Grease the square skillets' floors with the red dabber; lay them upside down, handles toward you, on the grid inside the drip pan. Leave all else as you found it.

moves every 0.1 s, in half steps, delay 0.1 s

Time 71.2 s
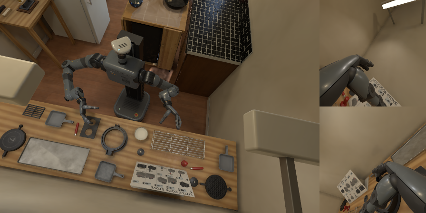C568 R407776339593507464463523410096t517487622i529606624m506607625r482607621e332792454 L542739314469517406411531535096t517513622i529394624m506393625r482393621e564807418

hold
R500496500 L500496500
R500486500e500486500 L500486500e500486500
R500474500e500472500 L500474500e499474501
R500462500e500462500 L499462501e499462501
R500454500e499456499 L499454501e503456497
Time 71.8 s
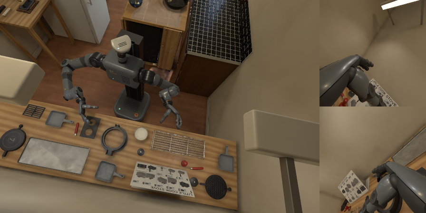C568 R407771339593507464463523410096t517487622i529606624m506607625r482607621e332789454 L542735314469517406411531535096t517513622i529394624m506393625r482393621e564804418

R500448500e497452497 L500448500e506452491
R501452501e499456499 L500452500e503456494
R501458501e500460500 L500458500e500458500
R500460500e501460501 L501460501e500460503
R499460501e500460500 L501460501e499460501
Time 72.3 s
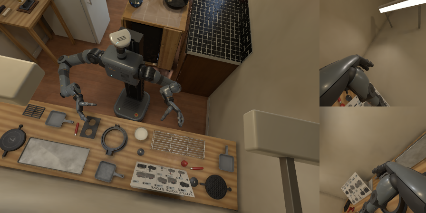C568 R407758339593507464463523410096t517487622i529606624m506607625r482607621e332777453 L542722314469517406411531535096t517513622i529394624m506393625r482393621e565792416

R500460500e500460500 L500460500e500460500
R500460500e500460500 L500460500e500460500
R500460500e500460500 L500460500e500460500
R500460500e500460500 L500460500e500460500
R500460500e500462500 L500462500e499462501
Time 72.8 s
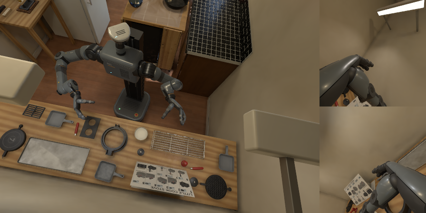C568 R407747339593507464463523410096t517487622i529606624m506607625r482607621e332766453 L542711314469517406411531535096t517513622i529394624m506393625r482393621e565781417

R500462500e501462501 L500462500e499462501
R500464500e501462501 L500462500e499462501
R500468500e503464503 L500468500e496466507
R500480500e503474503 L500480500e494476509
R500492500 Le497490506
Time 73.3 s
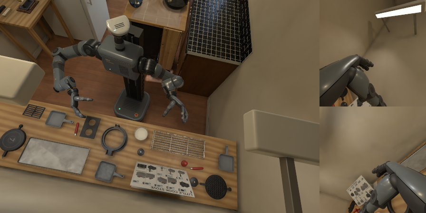C568 R407738339593507464463523410096t517487622i529606624m506607625r482607621e332755453 L542701314469517406411531535096t517513622i529394624m506393625r482393621e564770417

hold
hold
hold
hold
L499498501
L497498500500502503500
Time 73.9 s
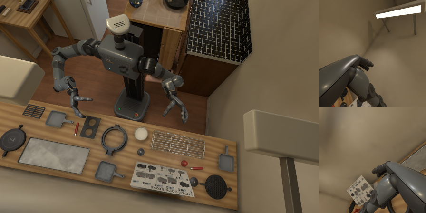C568 R407737339593507464463523410096t517487622i529606624m506607625r482607621e332754454 L542701314469517406411531535096t517513622i529394623m506393625r482393621e564769418

L490496496496508510500
L482492493493514518500e499502496
L474486492492522528500e501498496
L469480492489530540500e500500492
L465474493487536551500e497504489
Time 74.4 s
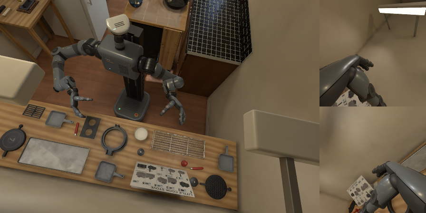C568 R407737339593507464463523410096t517487622i529606624m506607625r482607621e332754454 L537698313455505411412517545096t517513622i529394623m506393625r482393621e564769417

L462466496485540561500e497504486
L465456499485546572500e494504483
L475446503486552584500e493506482
L492438506486554595500e494506480
L511434508487558605500e493506479
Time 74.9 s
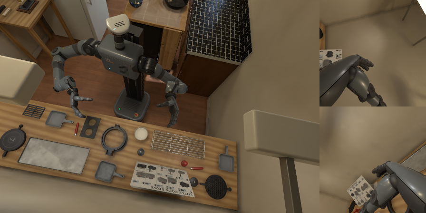C568 R407737339593507464463523410096t517487622i529606624m506607625r482607621e332754454 L528684314436454438443473578096t517513622i529394623m506393625r482393621e563770412

L534434508490562613500e491506477
L562438502493564625500e491506475
L588448493495566632500e491506475
L611466480495568637500e490506473
L631488466495568640500e488506472
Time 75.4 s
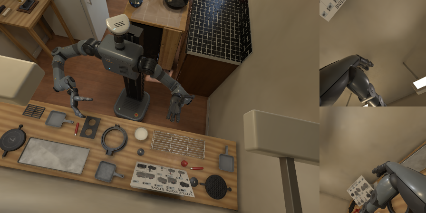C568 R407737339593507464463523410096t517487622i529606624m506607625r482607621e332754454 L546666314499406467539469587096t517513622i529394623m506393625r482393621e561771406

L642518451495566643500
L645548437495562646500
L639578426493558647500
L625604418493552647500e494498475
L606626414493544644500e495496479
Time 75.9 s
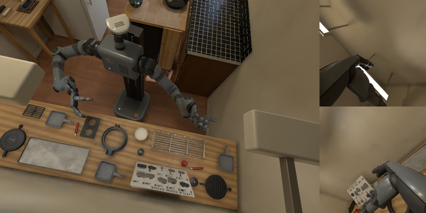C568 R407737339593507464463523410096t517487622i529606624m506607625r482607621e332754454 L586680297576466445562562548096t517513622i529394623m506393625r482393621e557773397

L587642417493536639500e494498477
L563652421495528634500e491498477
L540656427497518629500e491496477
L519652438500510620500e491496477
L501644448503504609500e493498479
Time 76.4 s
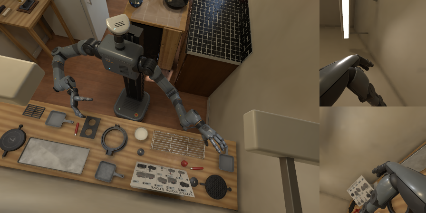C568 R407737339593507464463523410096t517487622i529606624m506607625r482607621e332753454 L604724275544551426464586537096t517513622i529394623m506393625r482393621e555772391

L488632458506498598500e494496480
L481618468507494588500e494496483
L476604476510494576500e496496485
L471586483511492564500e496496487
R499500501 L474570489509492551500e497496489
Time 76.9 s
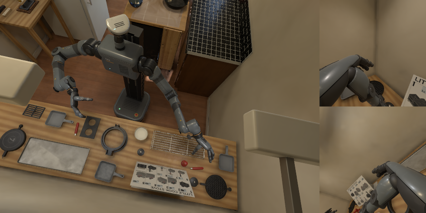C568 R407737339593507464463523410096t517487622i529606624m506607625r482607621e332754454 L597759266492571430411527537096t517513622i529394623m506393625r482393621e553772386

L479552493508494538500e498496493
L483534497507496527500e500498494
L492518500506498514500e499498496
Le499498499
L500500500500500500500
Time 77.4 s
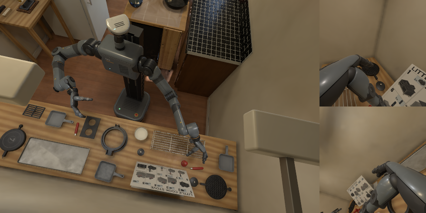C568 R407737339593507464463523410096t517487622i529606624m506607625r482607621e332754454 L592769265476571434406500534096t517513622i529394623m506393625r482393621e552771384

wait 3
Lr500502500
Lr502520501
Lr504551488
Lr505561459
Lr503542448
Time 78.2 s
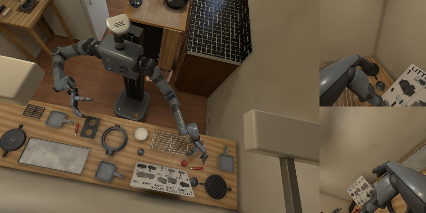C568 R407737339593507464463523410096t517487622i529606624m506607625r482607621e332754454 L592769265476571433406500534096t517513622i529394623m506393625r484419621e552771384

Lr500514461
Lr500499486
Lr500500495
L501506499t500497501i500502501m500503500
L513540484t500492502i499508501m500508500r500501498
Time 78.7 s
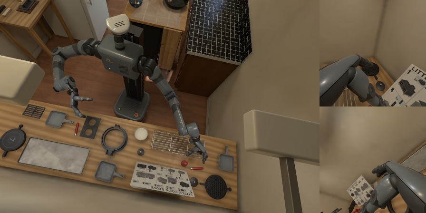C568 R407737339593507464463523410096t517487622i529606624m506607625r482607621e332754454 L592769265476571433406500534096t517513622i529394623m506393625r487459569e552771384

L522576469t500488502i499511501m500512500
L525594460t500490501i499512500m500512500
L528596460t500489500i499511500m500512500
L528594460t500491499i499511500m500512500
L526586464t500491500i500505500m500505500
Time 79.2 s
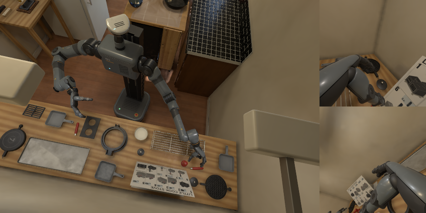C568 R407737339593507464463523410096t517487622i529606624m506607625r482607621e332754454 L598788257476571434406500534073t517499624i528410625m506409625r487460567e548770378

L515554479t500496500i500504500m500504500
L506518494t500498500i500501500
Lt500490500i500505500m500506500r500500498
Lt500499500i500501500m500501500r500499500
Lt500492499i500505499m500505499r500500499
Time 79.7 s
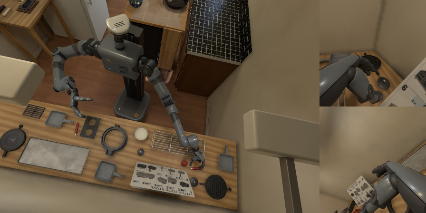C568 R407737339593507464463523410096t517487622i529606624m506607625r482607621e332754454 L601801252476571433406500534055t517489624i527417625m506417625r487460566e545767371

Lt500503500i500499500m500498500r500500501
L487516513i500498500m500498500
L467542537
L457558550e492562568
L460558544
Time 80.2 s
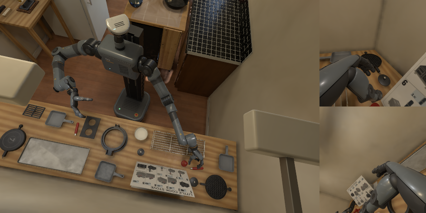C568 R407737339593507464463523410096t517487622i529606624m506607625r482607621e332754454 L598805256476571434406500534054t517488624i527418625m506417624r487460567e544772376

L466552523
L477542500
L486532486500498500500
L488524480
L493516485
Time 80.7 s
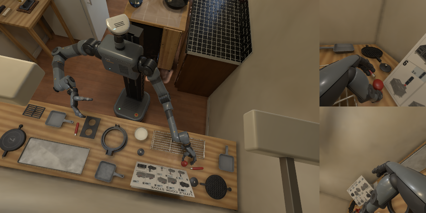C568 R407737339593507464463523410096t517487622i529606624m506607625r482607621e332754454 L590817261477571433406500533055t517489624i527417625m506417624r487460567e540780382

hold
L500500500
hold
hold
Lt500495500i500505500m500505500
hold
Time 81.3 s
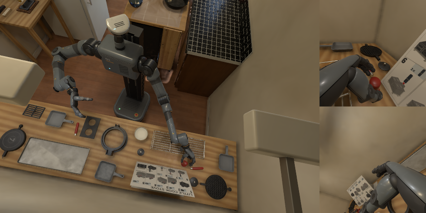C568 R407737339593507464463523410096t517487622i529606624m506607625r482607621e332754454 L589820259477571433406500533055t517489624i527417625m506417624r487460567e538779380

Li500505500m500505500
Lt500496500i500505500m500505500
Lt500496500i500505500m500505500
Lt500496500i500505500m500505500
Lt500496500i500505500m500505500
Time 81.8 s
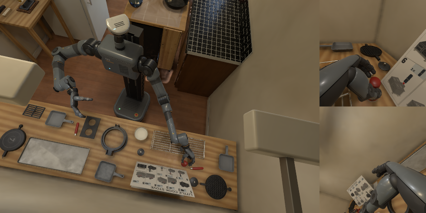C568 R407737339593507464463523410096t517487622i529606624m506607625r482607621e332754454 L589820259477571433406500533041t517482624i526425625m506425624r487460567e538779380

Lt500496500i500505500m500505500
Lt500495500i500505500m500505500
Lt500495500i500505500m500505500
Lt500498500i500505500m500505500
Lt500497499i500501500m500501500
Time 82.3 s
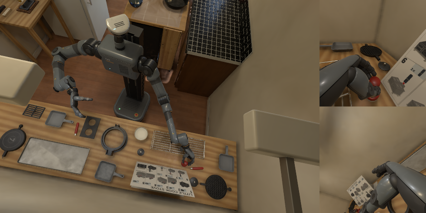C568 R407737339593507464463523410096t517487622i529606624m506607625r482607621e332754454 L589820259477571433406500533029t517477624i525432625m506432625r487460567e538779380

Lt500490498i500503499m500502499r500500498
Lt501483496i500505498m500505498r500500497
L500490500t501483496i499507498m500507497
L500474500t502484496i499508498m500509497r500500497
L499454501m500510496r500500497
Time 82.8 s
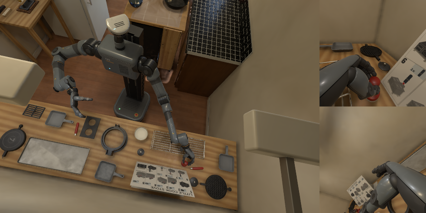C568 R407737339593507464463523410096t517487622i529606624m506607625r482607621e332754454 L589819259477571433406500533024t517474623i525434624m506432625r487460564e538779380

L493434504t500494499i500502500m500505499r500500497
L469434509500502500500t500498500i500501500m500501500r500500497
L437446516t498509503i500497502m500497503r500500505e499520533
L420466522500502500500t499504503i500500502m500501502
L448482513t499502502i500501501
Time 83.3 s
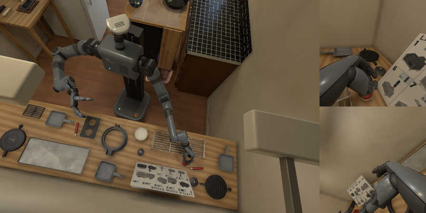C568 R407737339593507464463523410096t517487622i529606624m506607625r482607621e332754454 L582804261477571433406501533006t518463621i525440624m506440623r487460561e540782385

L483496503t500497501i500505500m500504500r500500502
L499502499501502501500t500495500i499506500m500505500
Lt500495500i499505500m500505500
Lt500495500i499506500m500505500
Lt500495500m500504500
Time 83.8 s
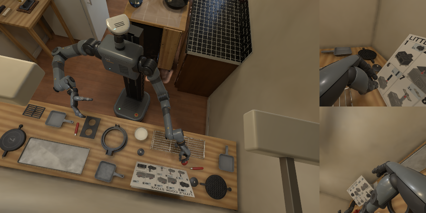C568 R407737339593507464463523410096t517487622i529606624m506607625r482607621e332754454 L575802262476571434406500534001t517462624i524445625m506445625r487460567e538784388

L508498500500496500500t500501500i500499500m500498500
L531498500500484500500t500511501i501486502m500487501
L551498499500474500500t500522501i502477501m500476501
L558498501500470500500t500527500i503472500m500474500
L557496502500468500500i502483498
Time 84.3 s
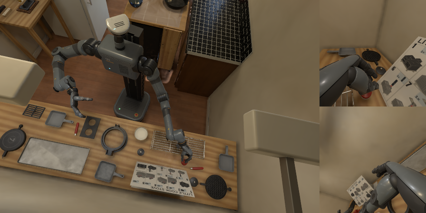C568 R407737339593507464463523410096t517487622i529606624m506607625r482607621e332754454 L582801262483571432403500524019t517470625i525434627m506435625r487460567e537783385

L555496504500470500500
L554496505500470500500t500504499
L554496508500470500500
L544496506500474500500
L524496504500486500500
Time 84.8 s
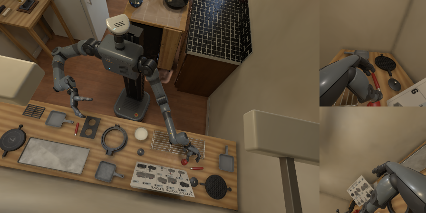C568 R407737339593507464463523410096t517487622i529606624m506607625r482607621e332754454 L598801263503571430400500496055t517489624i527418625m506417625r487460567e535780377

hold
L500500500
hold
hold
L469530509
L442558516e478536534
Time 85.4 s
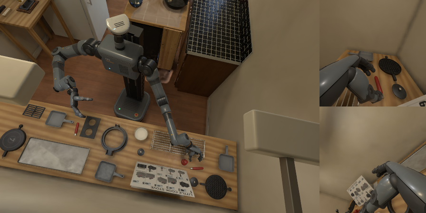C568 R407737339593507464463523410096t517487622i529606624m506607625r482607621e332754454 L601800264507571430401500490055t517489624i527417625m506417625r487460567e535778375

L441566515e478532531
L455558503
L474548492
L488534483
L498524479
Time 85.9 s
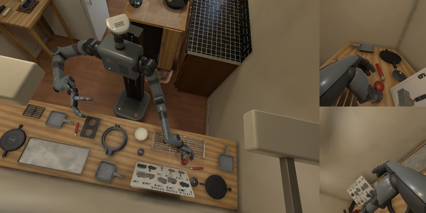C568 R407737339593507464463523410096t517487622i529606624m506607625r482607621e332754454 L589815265507571430401500490056t517490624i527417625m506417625r487460567e530784380

L501520482
L501510490
L500502497
hold
hold
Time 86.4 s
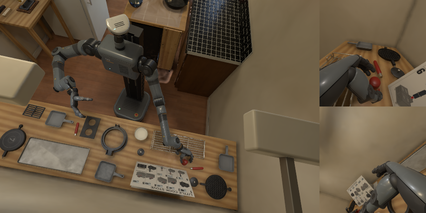C568 R407737339593507464463523410096t517487622i529606624m506607625r482607621e332754454 L588819262507571430401500490056t517490624i527417625m506417625r487460567e529782376

Lt500494500i500504500m500505500
hold
Li500505500m500505500
L500500500t500496500i500505500m500505500
Lt500496500i499505500m500505500
Li499506500m500505500
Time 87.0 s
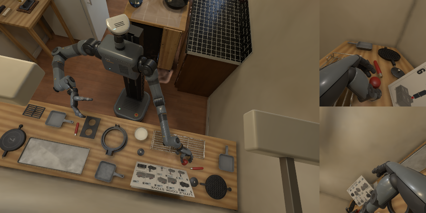C568 R407737339593507464463523410096t517487622i529606624m506607625r482607621e332754454 L588820262507571430401500490044t517484624i526423625m506423625r487460567e529782376

Lt500496500i499506500m500506500
Lt500496500i499506500m500506500
Lt500496500i499506500m500506500
Lt500496500i499506500m500506500
Lt500501500i499507500m500506500
